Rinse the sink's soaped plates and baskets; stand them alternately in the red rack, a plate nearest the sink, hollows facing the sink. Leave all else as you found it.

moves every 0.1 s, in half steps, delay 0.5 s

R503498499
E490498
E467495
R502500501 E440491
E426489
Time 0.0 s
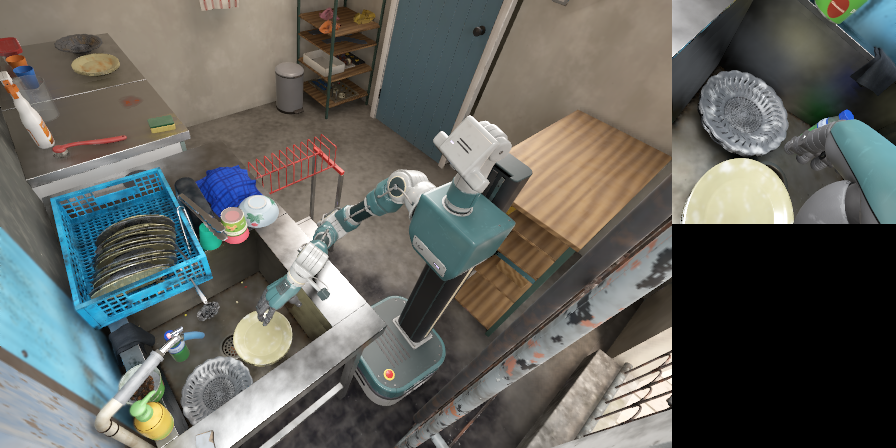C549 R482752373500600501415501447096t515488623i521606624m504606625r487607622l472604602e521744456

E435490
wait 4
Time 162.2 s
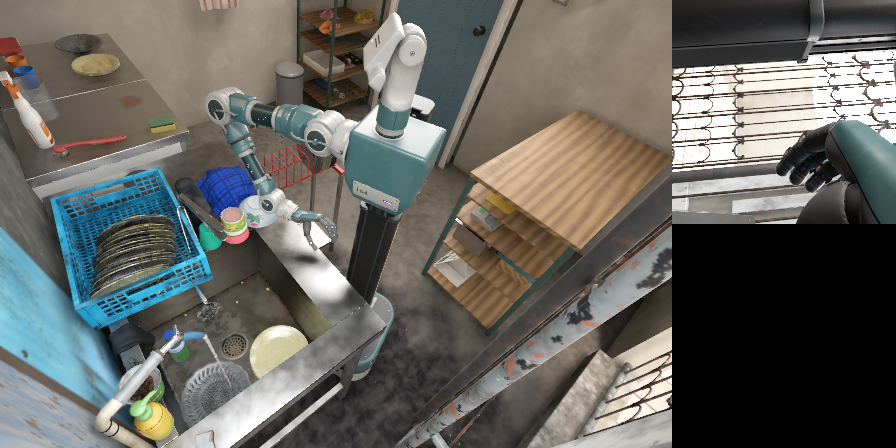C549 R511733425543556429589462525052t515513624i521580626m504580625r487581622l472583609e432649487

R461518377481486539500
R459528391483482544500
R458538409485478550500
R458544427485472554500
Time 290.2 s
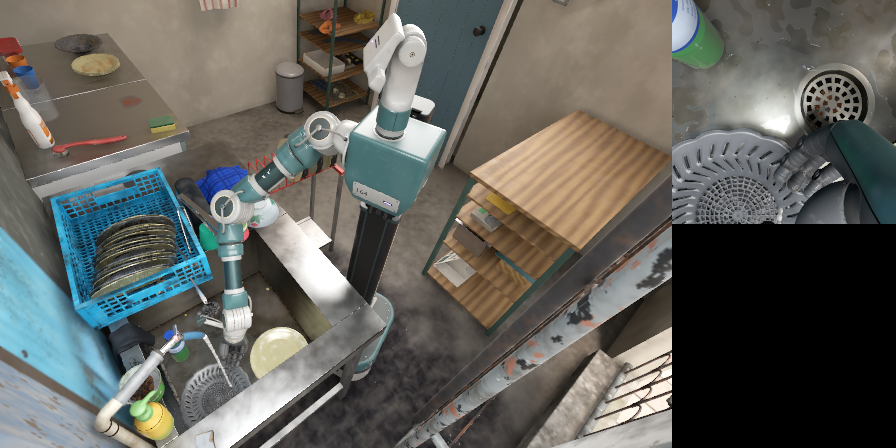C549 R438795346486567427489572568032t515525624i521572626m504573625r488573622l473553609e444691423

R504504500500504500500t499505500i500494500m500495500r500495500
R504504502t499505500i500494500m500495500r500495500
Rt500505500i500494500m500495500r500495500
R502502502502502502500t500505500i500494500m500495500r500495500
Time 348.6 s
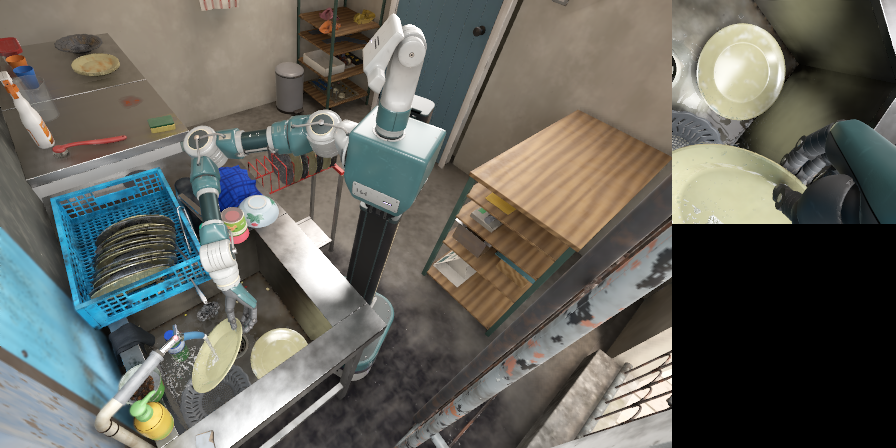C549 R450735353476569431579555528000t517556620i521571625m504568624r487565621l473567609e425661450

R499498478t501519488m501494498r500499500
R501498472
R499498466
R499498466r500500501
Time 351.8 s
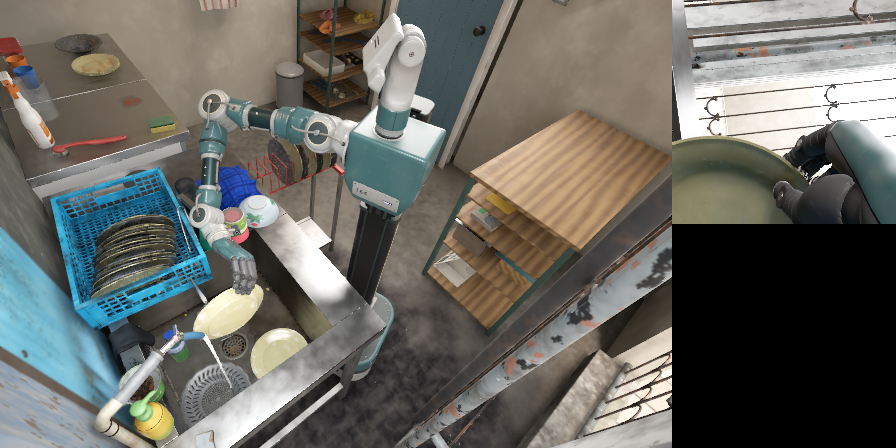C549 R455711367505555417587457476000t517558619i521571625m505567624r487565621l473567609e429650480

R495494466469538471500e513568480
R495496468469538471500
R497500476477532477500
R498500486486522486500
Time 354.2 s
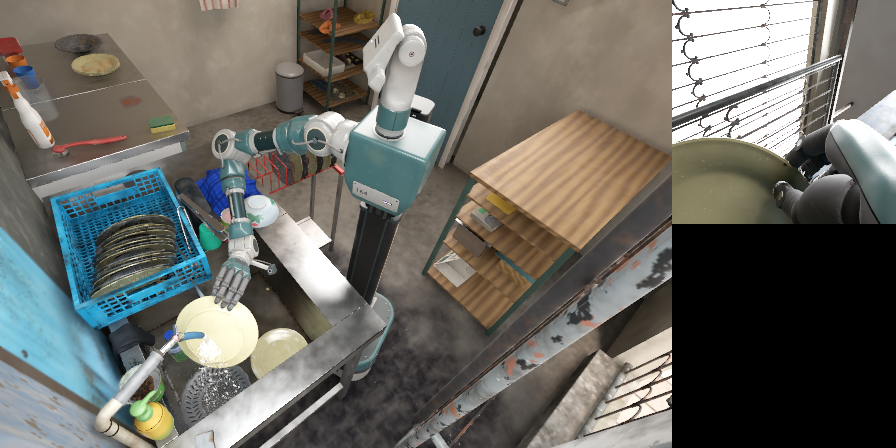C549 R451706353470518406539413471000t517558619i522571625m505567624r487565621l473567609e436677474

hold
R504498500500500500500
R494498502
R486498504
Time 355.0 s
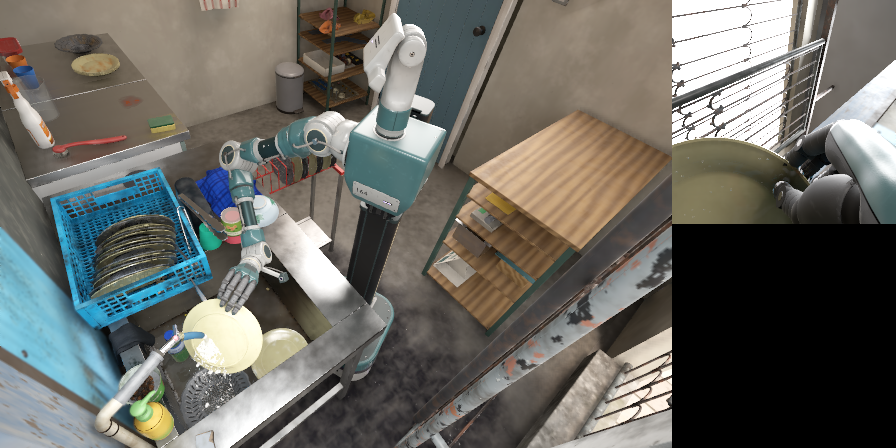C549 R454707351464516408531409472000t517558619i522571625m505567624r487565621l473567609e440686472

R488498504
R490498502
hold
hold
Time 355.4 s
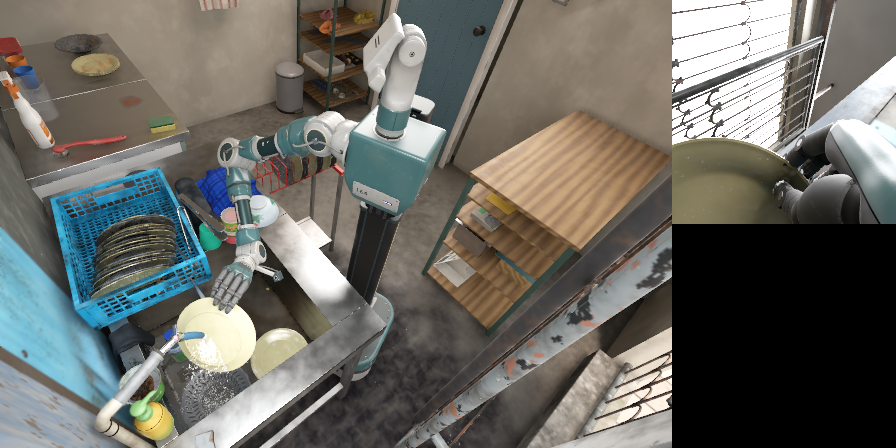C549 R450707351464516408531409472000t517558619i522571625m505567624r487565621l473567609e439684473

R506498500
R512498500
R518494506500496502500
R524486511500490504500
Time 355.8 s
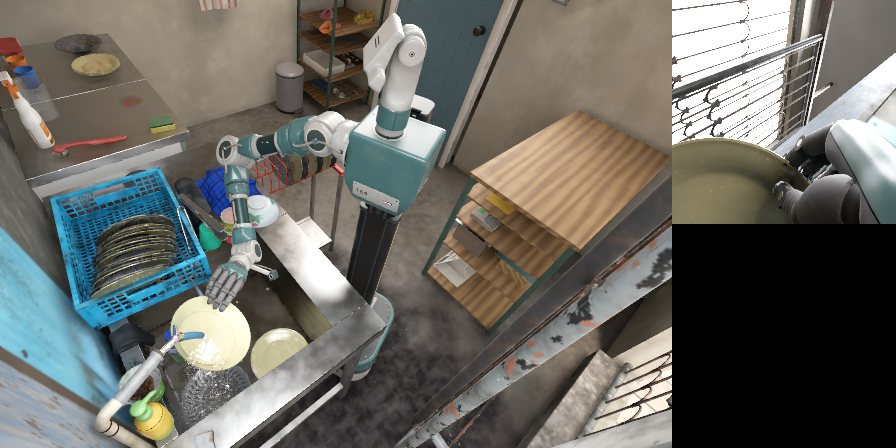C549 R447707352464516408531409472000t517558619i522571625m505567624r487565621l473567609e438682473

R533468531504478508500
R543450553506464512500
R550442579508454516500
R553444595508450518500
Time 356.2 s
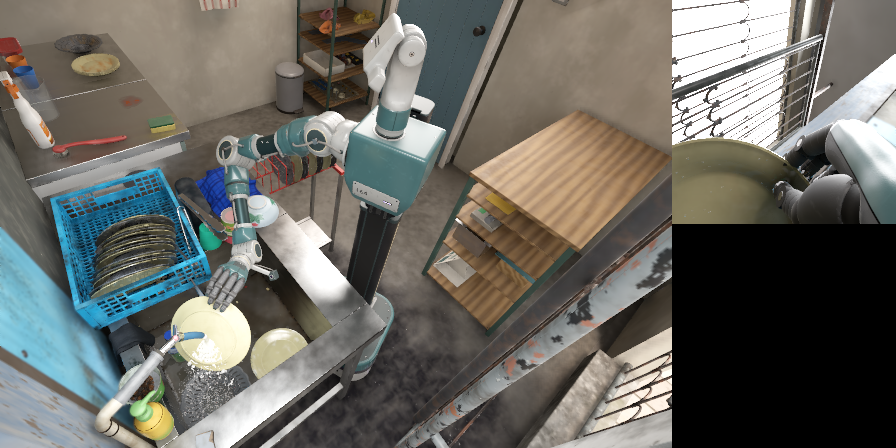C549 R448707352464516408531409472000t517558619i522571625m505567624r487565621l473567609e438682473

R549452609509448520500t502517489i499485496m499494497r501498500
R543462619508448518500
R537474627508450516500
R532484631506452516500r500499500
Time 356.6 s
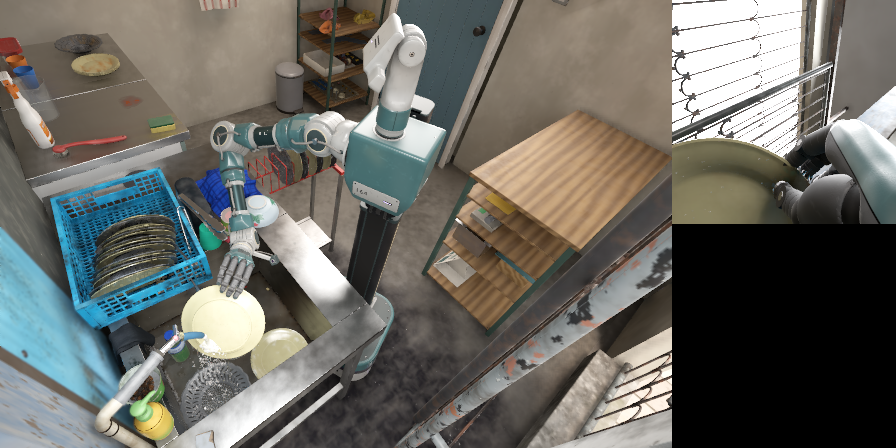C549 R455699360481518403541412476000t517558619i522571625m505567624r487565621l473567609e435672477

R526492635506452514500
R520496636508454514500e516416500
R516498636510456514500r501500500e518426500
R512500638510456512500
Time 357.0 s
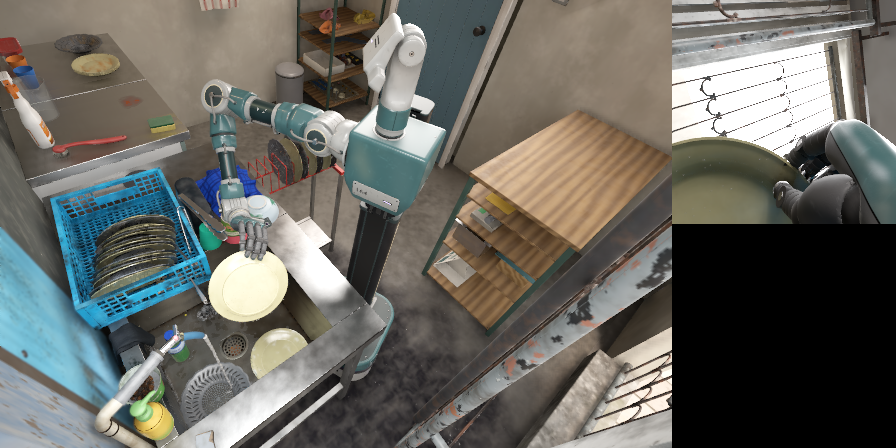C549 R466690382513523404559420488000t517558619i521571625m504567624r488565621l473567609e431643485

R508502638510456510500
R504504638510458510500
R500504638510460510500
R496506638510460510500
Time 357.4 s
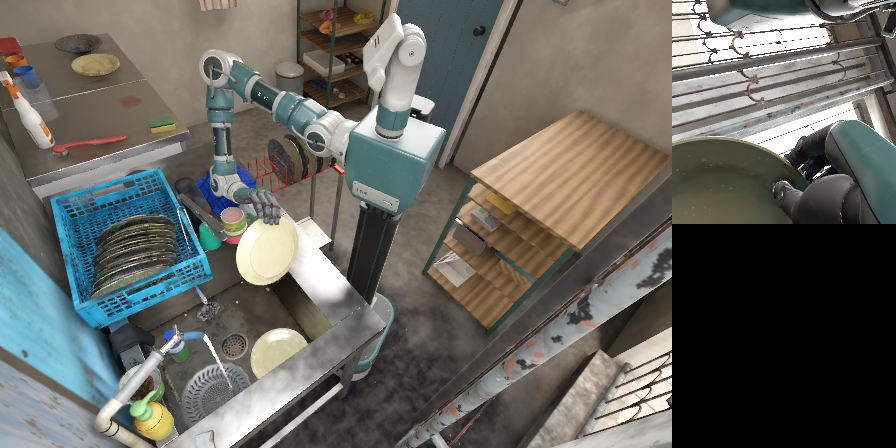C549 R471689410539531414568427504000t517558619i521571625m504567624r488565622l473567609e434621486

R490506636510460510500
R488508636510462510500
R484508634510462510500
R482510635508462508500
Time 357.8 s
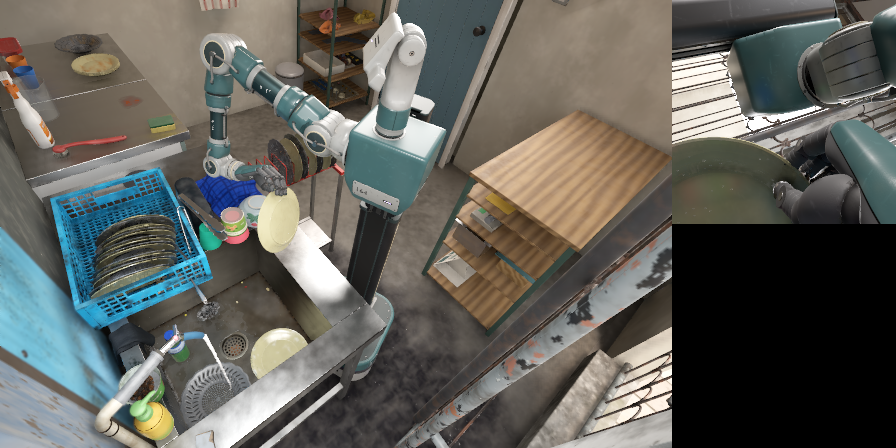C549 R473690439560541431570431519000t517558619i521571625m504567624r489566622l473567609e437609485

R476510635508462508500
R474512635506462508500m501494498r499498500
R470514633504462508500
R467518631502462506500
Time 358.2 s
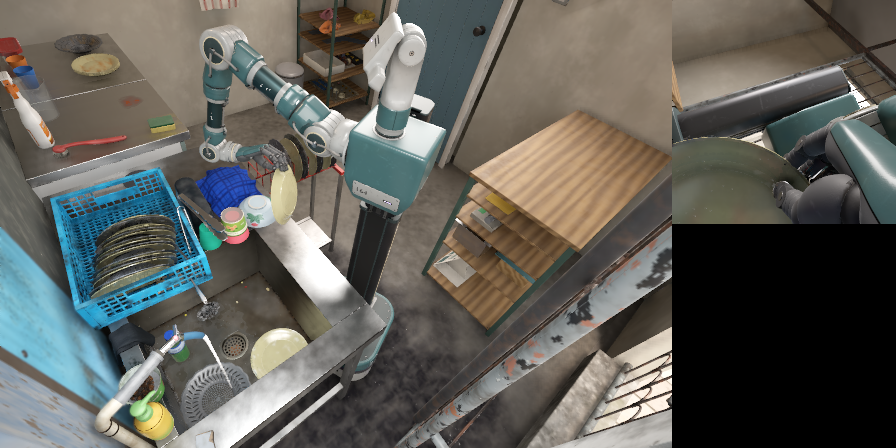C549 R471692468572549451567434533000t517558619i521571625m504567624r489566622l473567609e438605483

R463518631502462506500r500502500
R459520631500460506500
R457520629500460504500
R455522627498460502500t502516490r500497499
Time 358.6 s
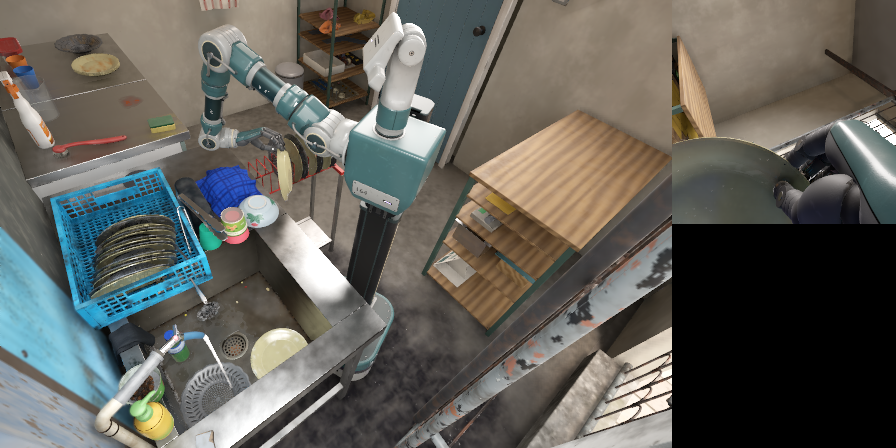C549 R467694497579555474561436547000t517558619i521571625m504567624r488566622l473567609e438605482

R455522623496460502500
R455522617496460500500
R464518593498466500500
R476512565498476500500
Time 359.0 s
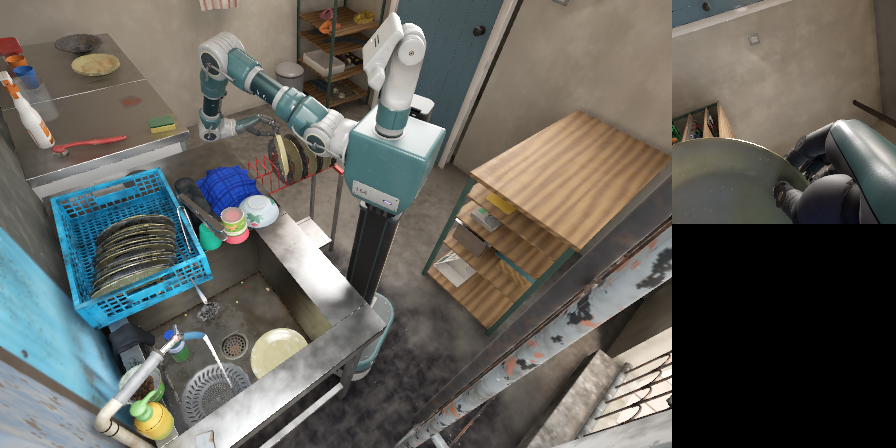C549 R459698525581558495549438562000t517558619i521571625m504567624r488567622l473567609e436611483

R487504534500486500500
Rr500499500
hold
hold
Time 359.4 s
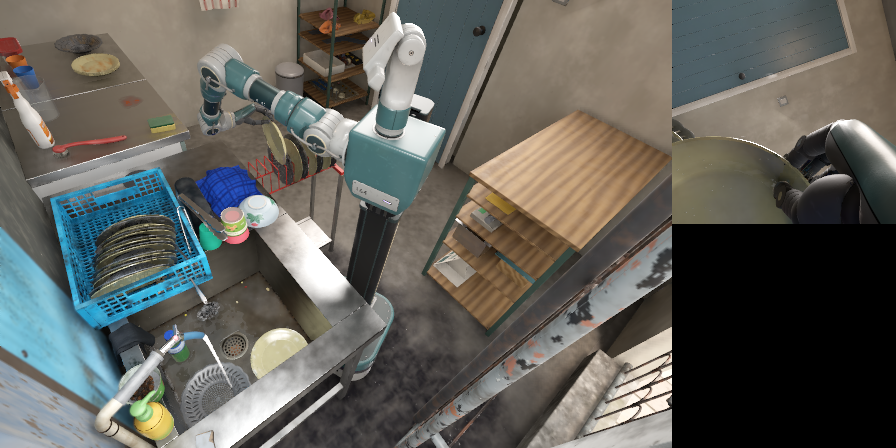C549 R449703550580559514530440574000t517558619i521571625m504567624r488565621l473567609e434619485

Rr500501500
hold
R502500498
Rr500497499
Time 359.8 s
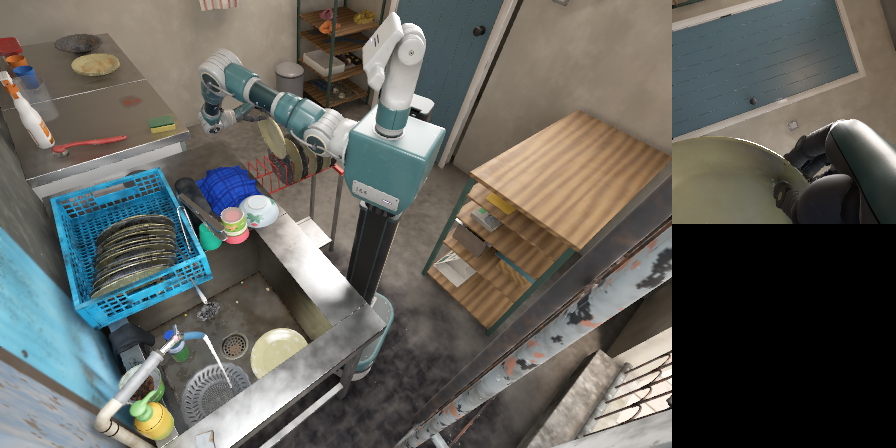C549 R447704557578559521524441577000t517558619i521571625m504567624r488565622l473567609e433623486

hold
hold
R502506496r500499500
R504516494502502504500
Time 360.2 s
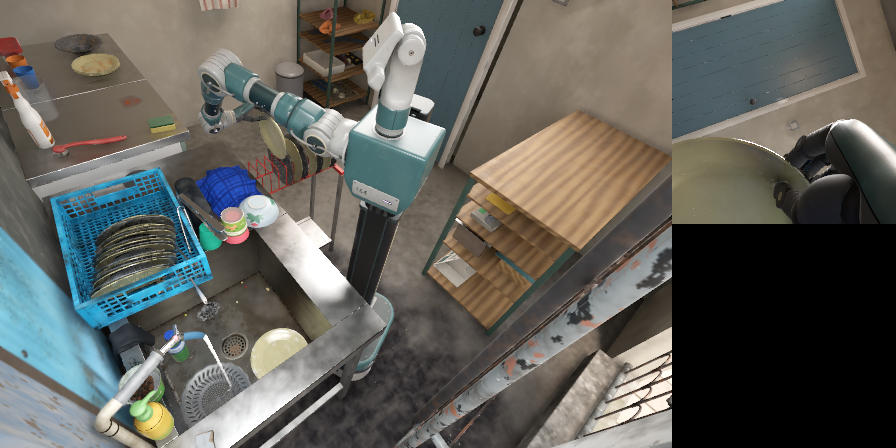C549 R447704557578559521524440577000t517558619i521571625m504567624r487566622l473567609e433623486

R506532492502504508500
R506542492504504510500
R508550492504502510500r501500500
R508552492504502512500
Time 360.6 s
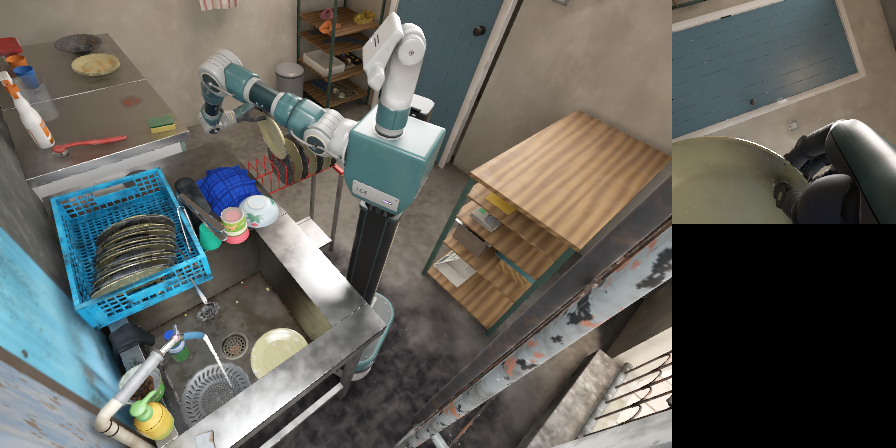C549 R447704557578559521524440577000t517558619i521571625m504567624r487565621l473567609e433623486

R508556494500504516500
R510556496499504520500
R512556496497506522500
R514554496497506522500
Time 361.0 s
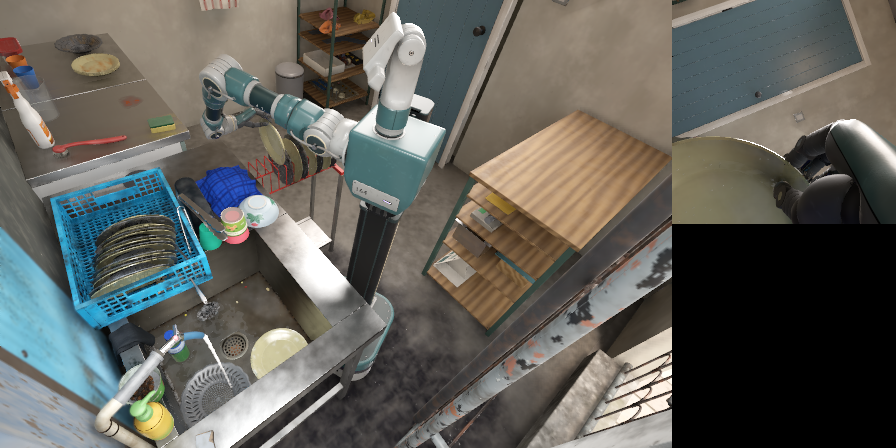C549 R447710556576562520528440575000t517558619i521571625m504567624r487565622l473567609e433627487

R512550496497506520500
R510544496498504518500
R508538494500504516500
R506534494500502514500
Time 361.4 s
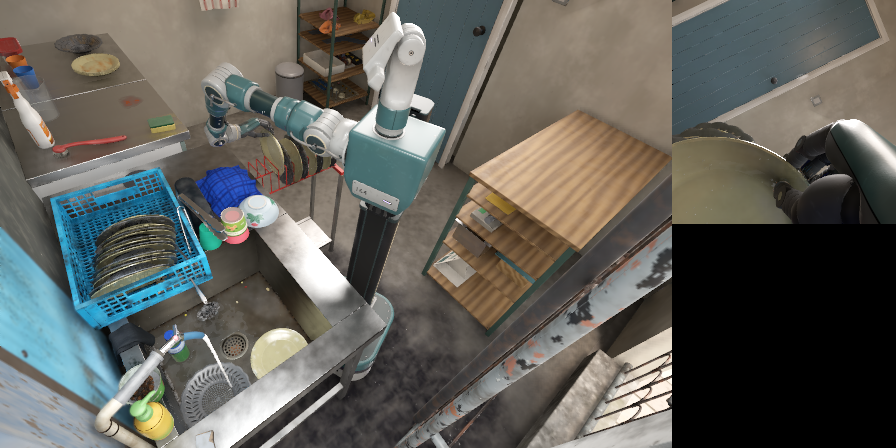C549 R449724555568571519538444574000t517558619i521571625m504567624r488566622l473567609e433633488

R506528494502502510500
R506520494502502506500
R502512496502500504500
R502506496502500504500
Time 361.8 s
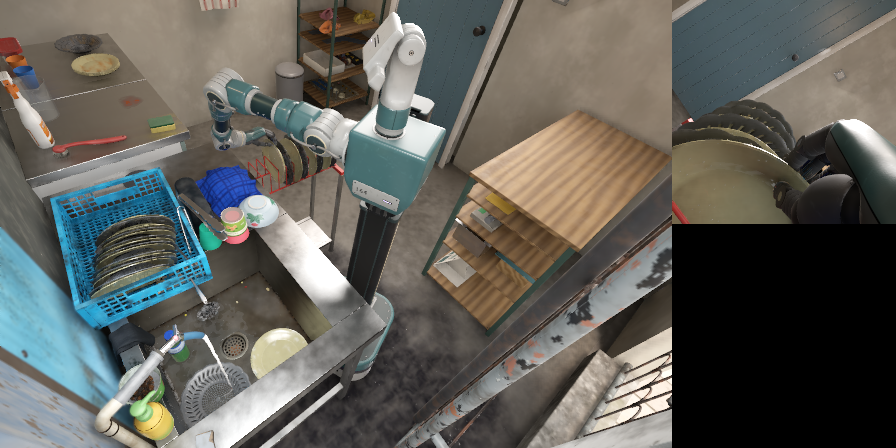C549 R450735554558580515548451573000t517557619i521571625m504567624r488566622l473567609e433638489

R502502496502500502500
hold
hold
R502500498t501515491i499486497m500494498r499499500
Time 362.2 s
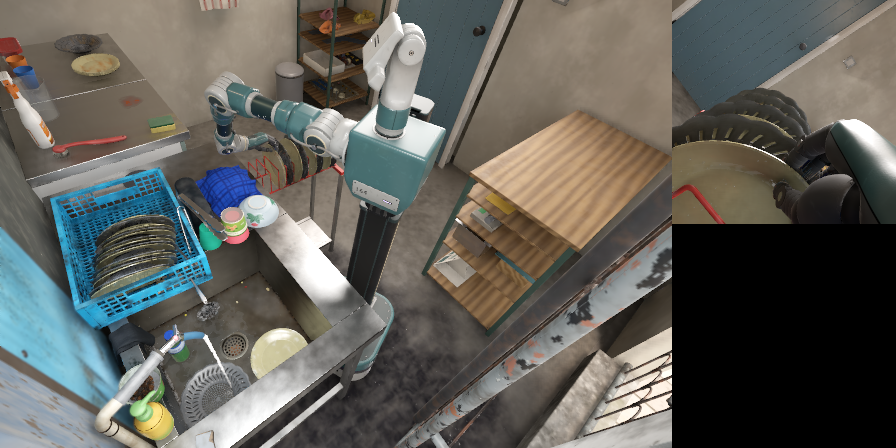C549 R451740554554583515552453572000t517557619i521571625m504567624r488566622l473567609e433641489

Rt500507496i500494499m500497499r500499500
Rt500499500i501500500m500501500r501500500
Rt500499500i500501500r501502500l500501500
Rt500498500i500501500m500502500r500503500l500502500
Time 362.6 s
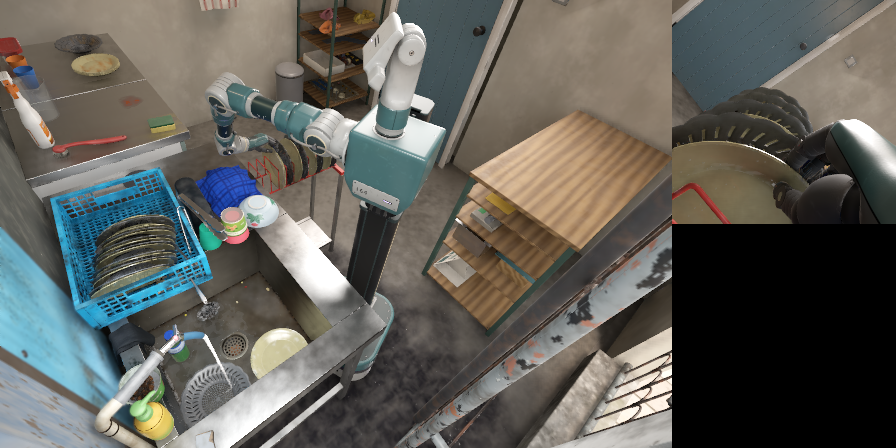C549 R451741553553583517552453571000t517557619i521571625m504567624r488566622l473567609e433641489

Rt500498500i500502500m500502500r500503500l500503500
Rt500496501i500503500m500504500r500504500l500505500
Rt499478504i500510500m500509501r500509500l500510500
Rt498466505i500514500m500514501r499513500l500513500
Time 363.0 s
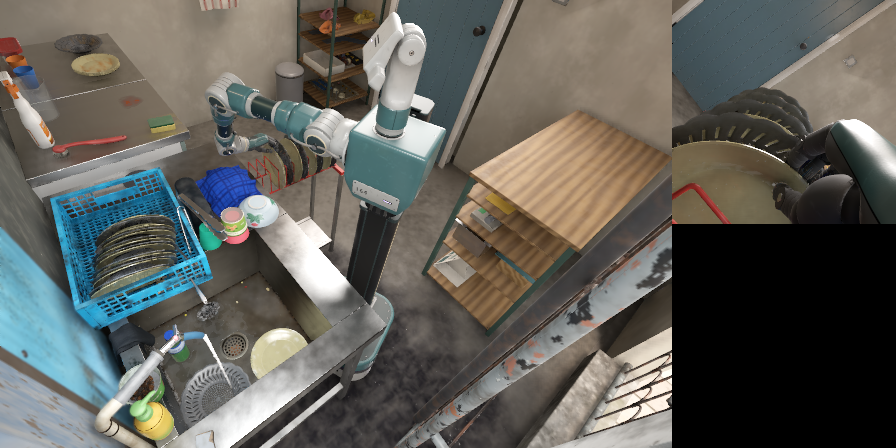C549 R451741554553583517552453571000t517556620i521572625m504568625r489566622l473567609e433641489

Rt498467503i500513500m500514500r499512500l500512500
Rt499478501i500506500r499506500l500506500
Rt499489500i500501500m500503500l500501500
Rt500495500i500497500r500498500l500498500
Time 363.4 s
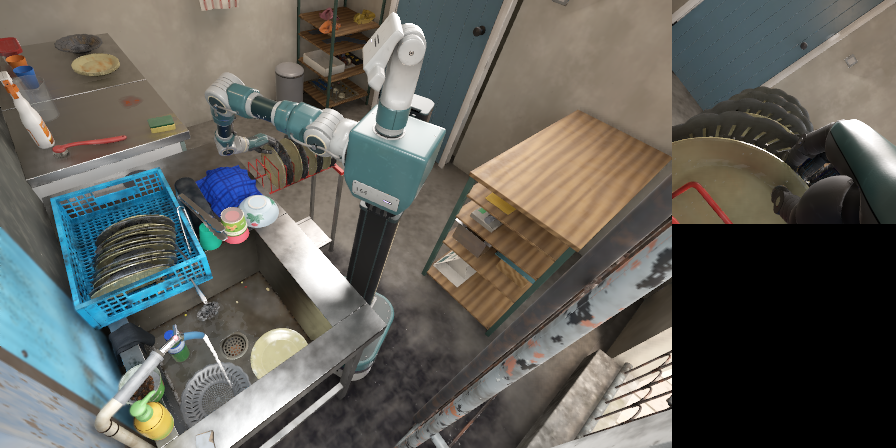C549 R451742553553584516552453571006t517553620i521575625m504572625r489570622l473572609e433641489

Ri500496500m500499500
Ri500495500
Rt500499500i500496500m500498500
R500496498i500496500m500497500
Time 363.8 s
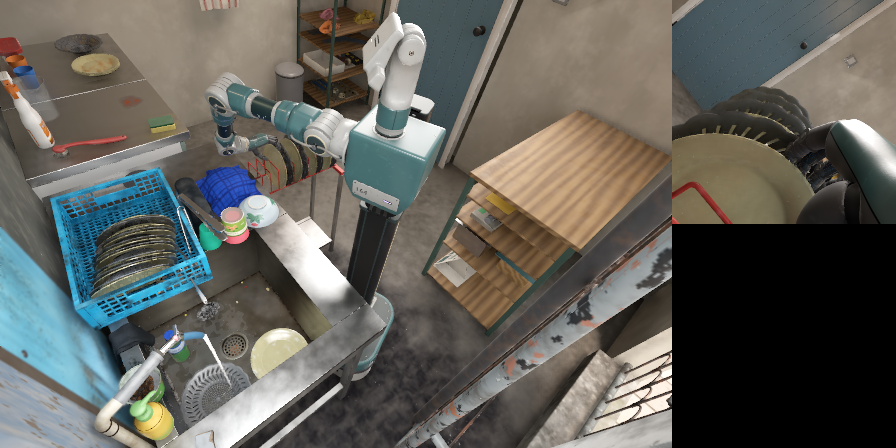C549 R451742553553584516552453571055t515517624i521589626m504587625r487583622l473585609e433641489

R496488494m500496500
R492476492m500496500
R486458490
R480442489
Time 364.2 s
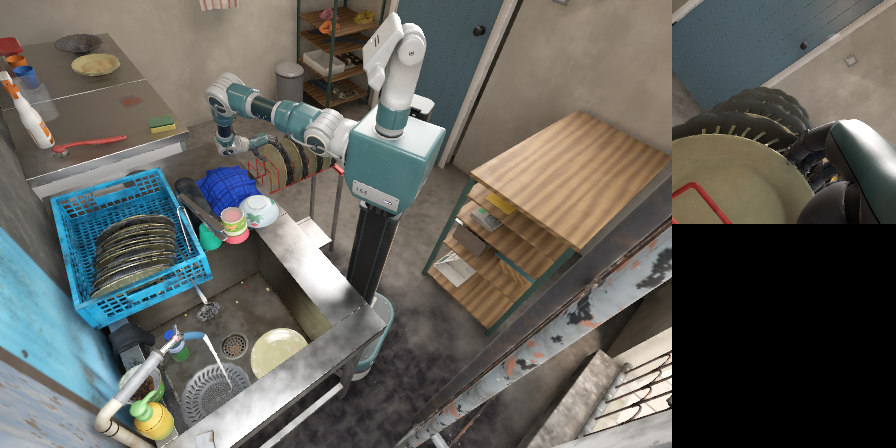C549 R451742553553584516552453571056t515514624i521584626m504586625r488581622l473583609e433641489

R481424478i500499500
R489412466500502500500
R509420444496510498500
R534442419492518496500
